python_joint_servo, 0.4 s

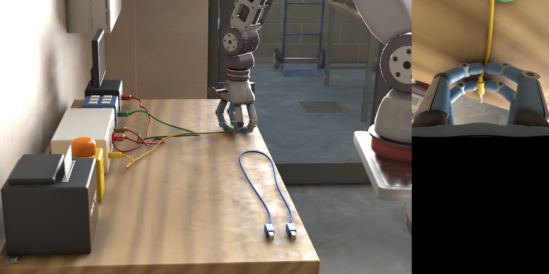R joints 36 37 119 1 23 17, 678 -276 -2, 1 0 -100, 59 -81 0, 1, tips 18 -2 129, 18 15 129, -18 13 130, -18 -13 130. Torso joints 387. Base. Camera 635 1332 536, 7 -94 -32, -100 -8 1
arm.servo_j([0.622, 0.654, 2.084, 0.015, 0.398, 0.305])
arm.gripper.move(0.001)
arm.move_thumb(0.018, -0.002, 0.129)
arm.move_index(0.018, 0.015, 0.129)
arm.move_middle(-0.018, 0.013, 0.130)
arm.move_ring(-0.018, -0.013, 0.130)
torso.move(0.387)
base.move(0.000, 0.000, 0.000)

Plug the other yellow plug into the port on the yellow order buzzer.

arm.servo_j([0.620, 0.617, 2.085, 0.007, 0.438, 0.314])
arm.gripper.move(0.000)
arm.move_thumb(0.018, 0.017, 0.112)
arm.move_index(0.018, -0.015, 0.106)
arm.move_middle(-0.018, -0.018, 0.104)
arm.move_ring(-0.018, 0.019, 0.104)
